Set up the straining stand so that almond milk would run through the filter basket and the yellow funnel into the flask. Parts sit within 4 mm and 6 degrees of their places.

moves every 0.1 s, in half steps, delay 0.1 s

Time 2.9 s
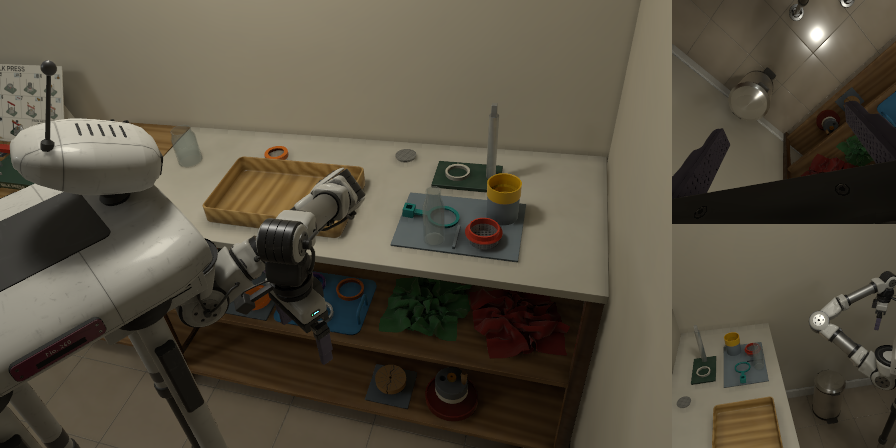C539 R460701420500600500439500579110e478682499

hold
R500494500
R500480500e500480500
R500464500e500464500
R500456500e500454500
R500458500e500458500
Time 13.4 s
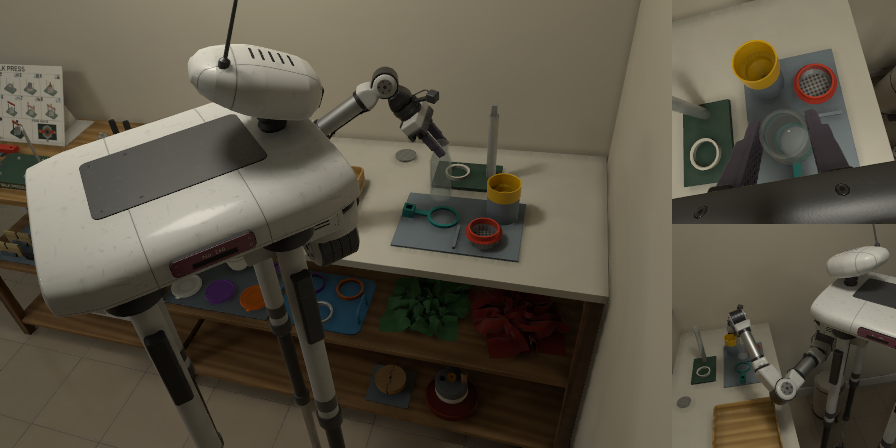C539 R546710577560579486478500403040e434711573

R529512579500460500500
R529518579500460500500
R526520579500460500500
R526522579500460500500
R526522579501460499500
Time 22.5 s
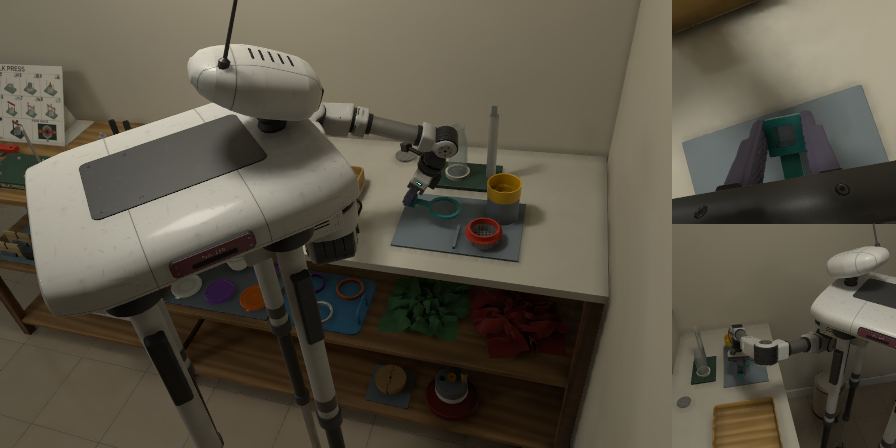C539 R521757588459588522548500588031e459678577

R528466520499540499500
R527466518499540499500
R527466518500540497500
R530468518500540497500
R528468520500540500500
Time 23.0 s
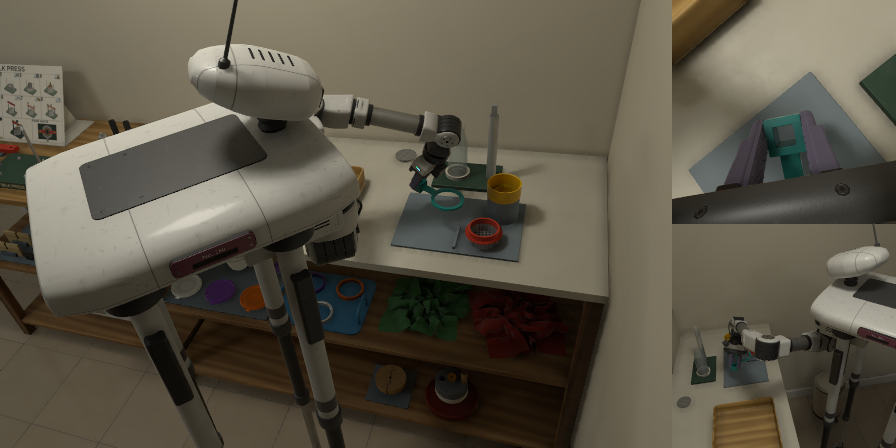C539 R529748593471589535576500564031e458673575

R530466518500540500500
R530466518500540500500e491496497
R530468518499540499500e484518504
R528468517499540499500e485528507
R528468517499540499500e486516503
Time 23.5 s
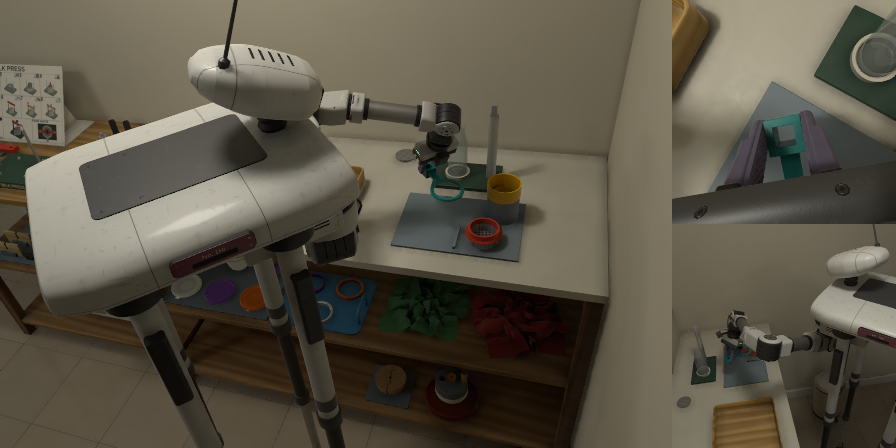C539 R537739598485590542594500533031e455674575

R528466517500540500500
R530466515500540500500
R530468515500540500500
R530468515497540500500
R530466515497540500500
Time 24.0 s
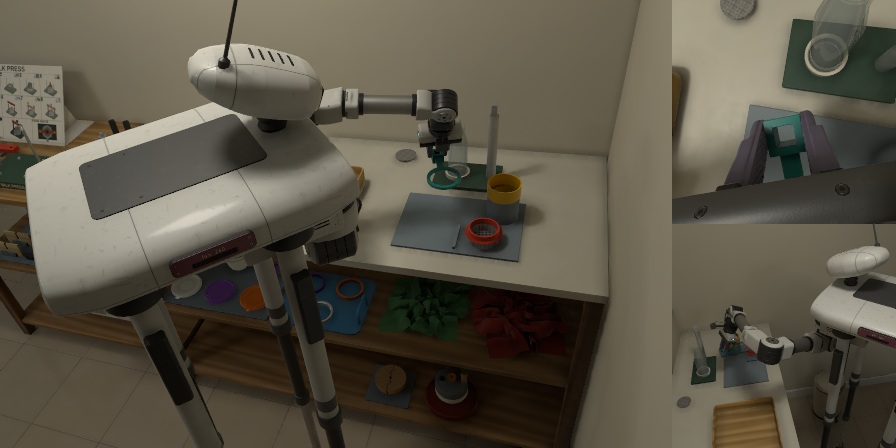C539 R545731602501590544600500497031e453673575

R530466515499540499500
R530468515500538500500
R528468514500540500500
R530468512499540501500
R528468514499540501500
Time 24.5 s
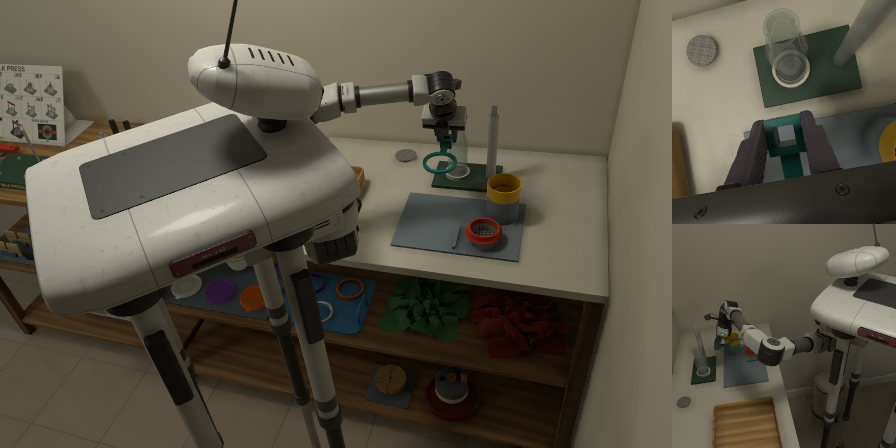C539 R553721606517590539591500458031e452674575

R528468514500540500500
R530468512499540499500
R530466512497540500500
R530466512499540501500
R527468513500540500500
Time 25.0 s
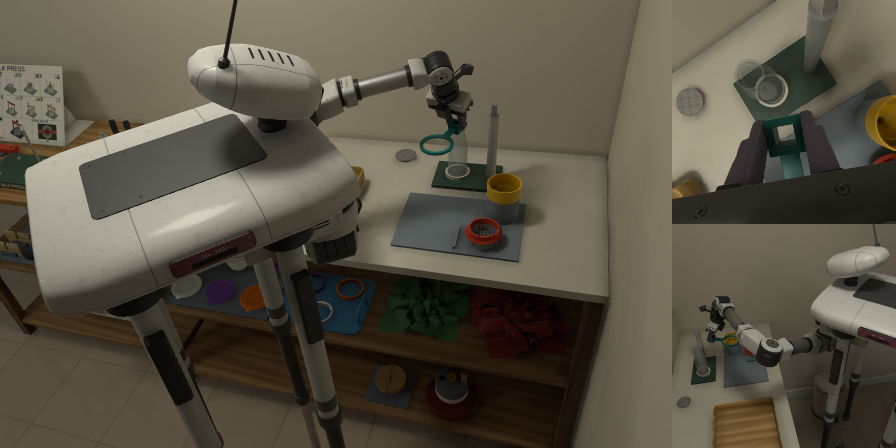C539 R560713609529591530573500431031e455676576

R528468511500540500500
R528468511500540500500
R528468511500540503500
R526468511500540503500
R526466511500540500500
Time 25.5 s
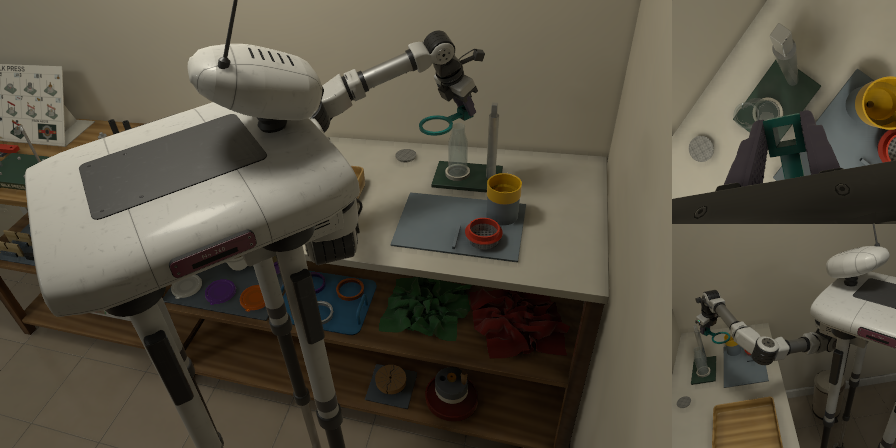C539 R568704612537591516540500408031e462678577

R526468511500540500500
R527468513499540501500
R527468510500540503500
R527468510501540501500
R526468511500540500500
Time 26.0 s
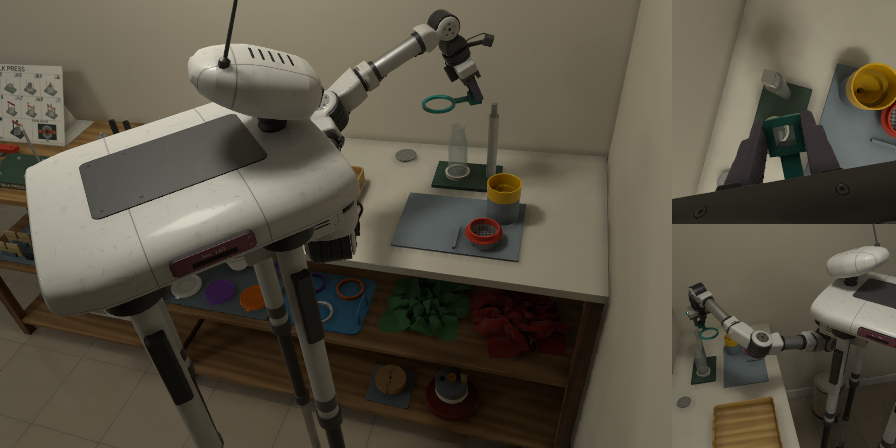C539 R574696614540592503508500400031e474677578

R523468511500540500500
R521484510501538501500
R517508506501538501500
R511530503501532501500
R504540501500526500500
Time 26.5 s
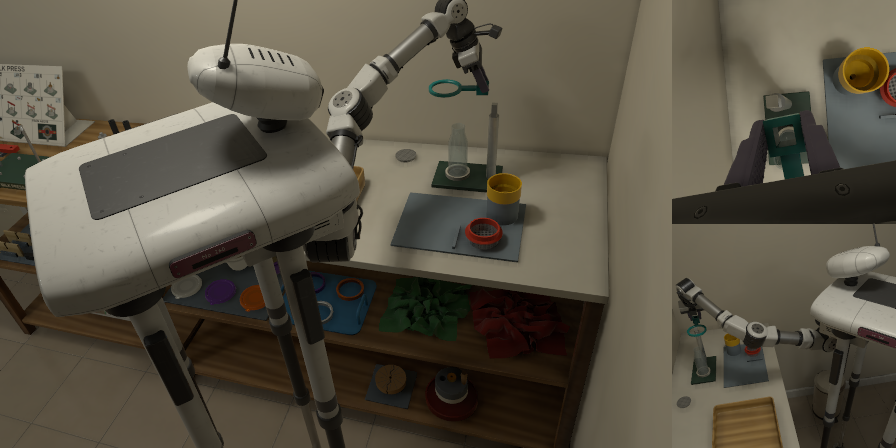C539 R579695616538592490475500403031e487677576

R500532500500516500500
R500516500
R500504500
hold
hold
hold
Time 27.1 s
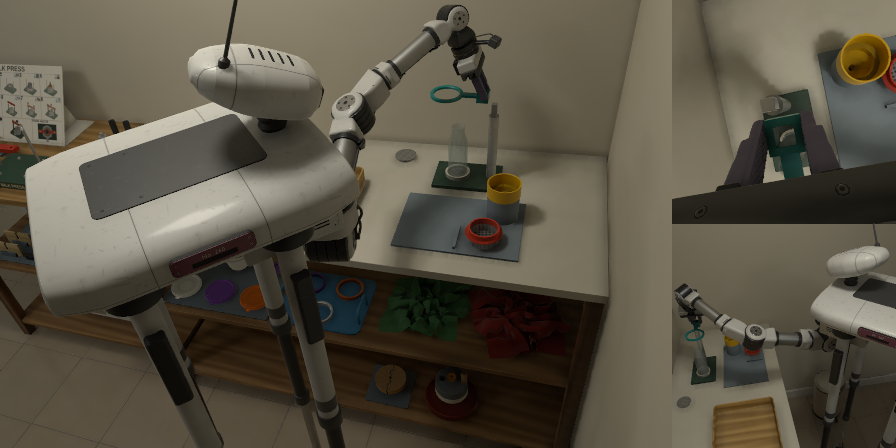C539 R579700617538592487468500405031e488680577

R520498503
R538500507
R545510508
R537520508501498501500
R520522505
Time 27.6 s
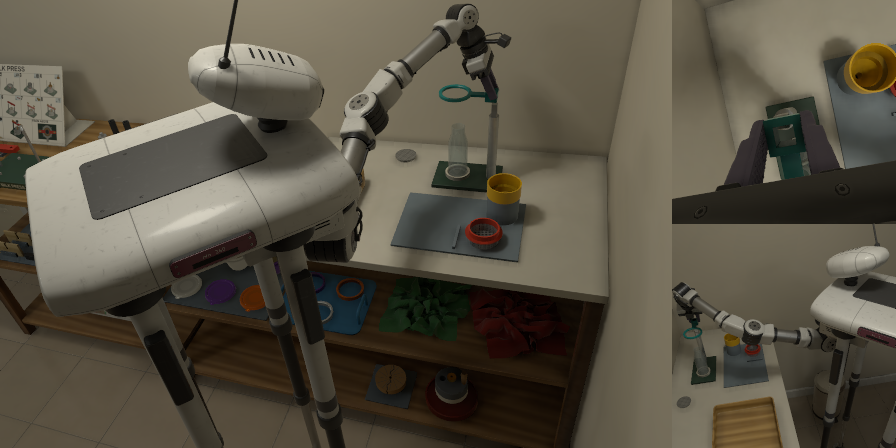C539 R587702618537592487468500405031e498680574

R506518503
R500518500
R499520499
R500528500
R499534501
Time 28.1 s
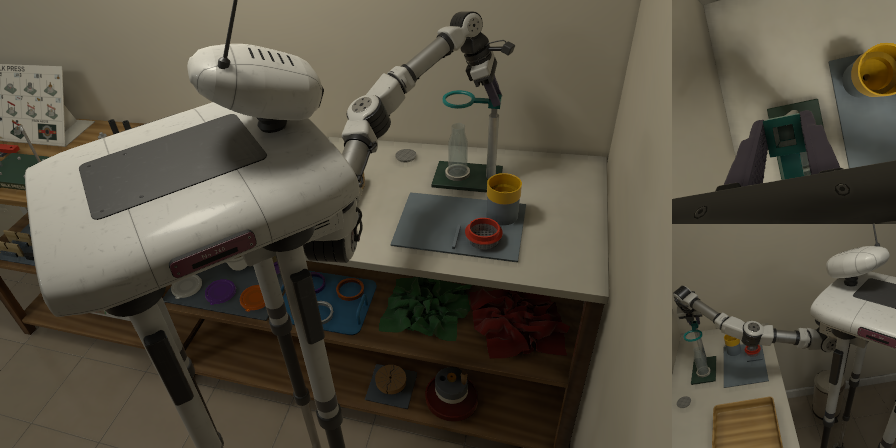C539 R588707618537592488469500405031e497683575

R500534500
R500530500
R500518500
hold
hold
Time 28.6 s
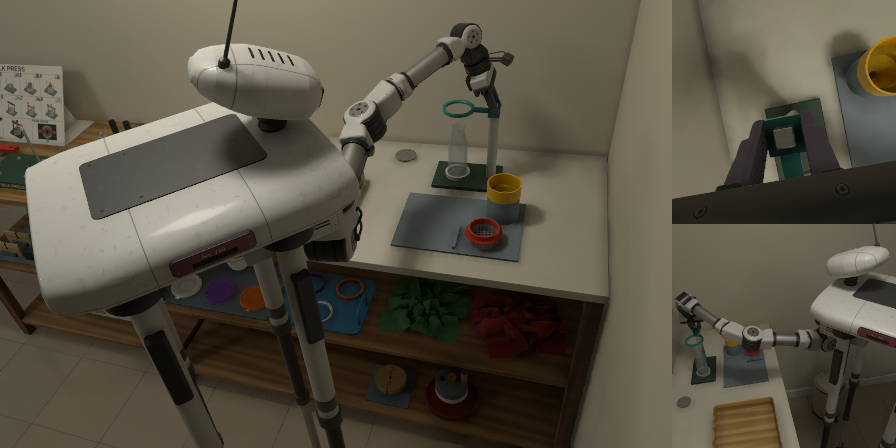C539 R588713618537592488469500405031e494686576

R500502500500500500540
R500502500500500500540
R500502500500500500540
R500502500500500500540
R500500500500500500540
R500498500500500500540
R500498500500500500540
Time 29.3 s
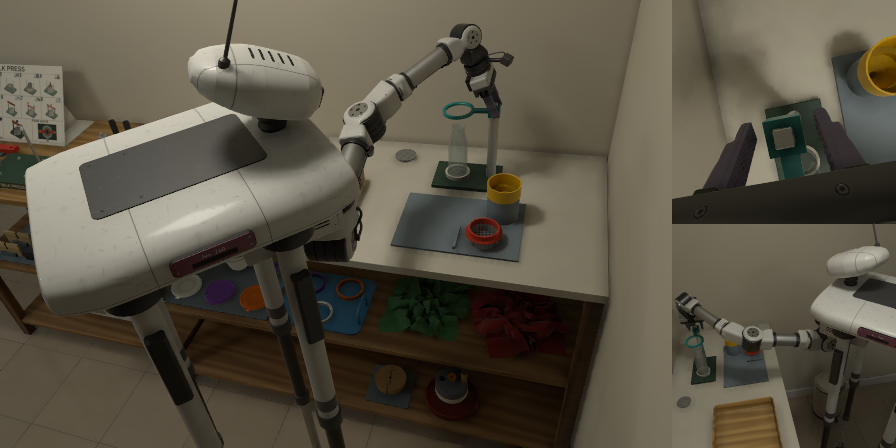C539 R588713618538592488469500405069e494686577

R500500500500500500539
hold
hold
hold
hold
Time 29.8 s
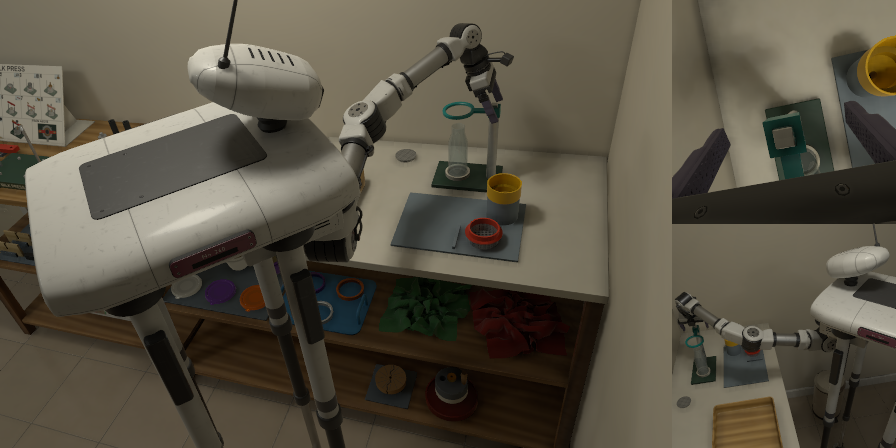C539 R588713618538592488469500405110e494686577

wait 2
R497488500
R494468500
R484448490499498499500
R470440468497496494500
R459454442497492489500
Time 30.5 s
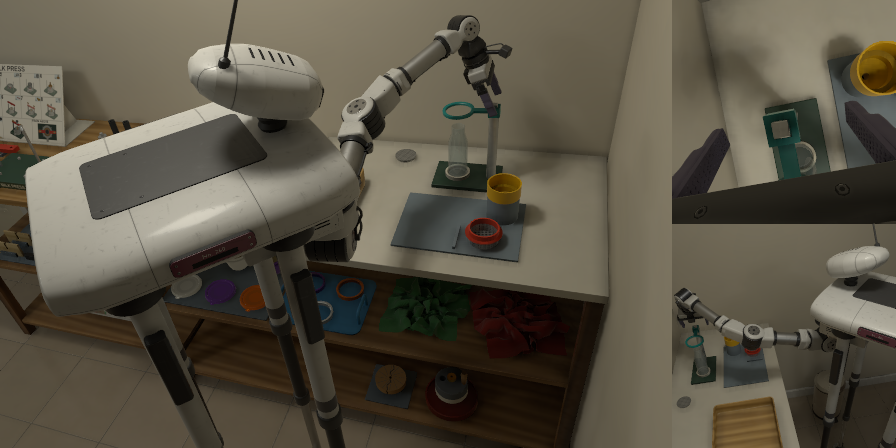C539 R584703614540591488471500404110e490682577

R455480420497490486500
R464510406496488484500e383526514
R478536400496488484500
R496556407494490486500
R513572418496492487500
